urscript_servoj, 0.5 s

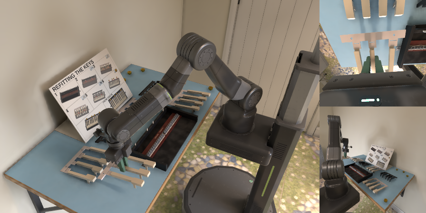R joints -62 53 62 8 70 57, 371 514 111, -15 0 -99, 3 -100 0, 12. Torso joints 456. Base. Camera -75 1109 1004, 35 -70 -63, -89 -45 1
servoj([-1.0829, 0.9202, 1.0796, 0.1434, 1.2195, 0.9934])
rq_move(228)
set_torso([0.456])
set_base([0.000, 0.000, 0.0000])

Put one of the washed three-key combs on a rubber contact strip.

servoj([-1.0643, 0.8656, 1.1912, 0.1279, 1.1567, 0.9825])
rq_move(255)
set_base([0.000, 0.000, -0.0003])
